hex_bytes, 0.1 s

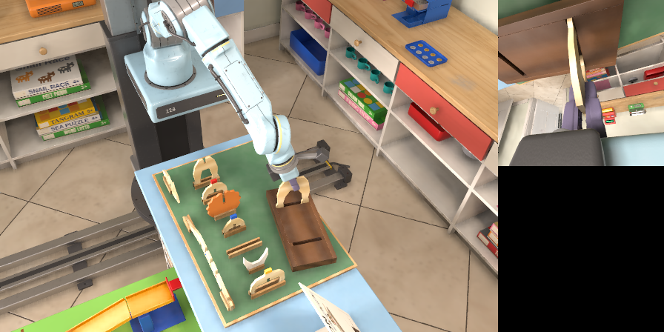R 114 910 784, 34 94 6, -23 2 97, 5. Camera 1021, 0 73 68, 100 0 0

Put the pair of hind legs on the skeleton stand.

80E8557FA800800800FFF
